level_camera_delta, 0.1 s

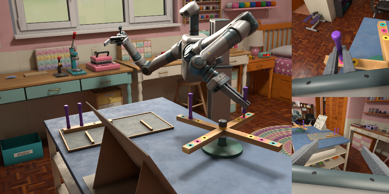R -245 256 2204, -16 10 -98, -98 5 17, 128. L 391 403 1151, 69 58 -44, -53 0 -85, 12. Base. Camera 548, -1 29 96, 100 4 0

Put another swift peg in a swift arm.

R500500500500500500500 L499512500500500500488 B500500500
